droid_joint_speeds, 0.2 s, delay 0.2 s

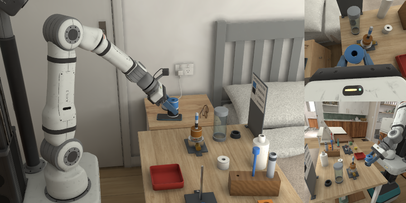R joints -38 5 128 -65 33 -80, 498 204 927, 67 -10 -74, -16 -99 -1, 42. Torso joints 350. Camera 211 -1063 1612, 14 88 -45, 99 -17 -3

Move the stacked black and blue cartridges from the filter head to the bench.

[-0.04, 0.38, 0.16, -0.84, -0.07, 1.03, 0.67, 0.001]
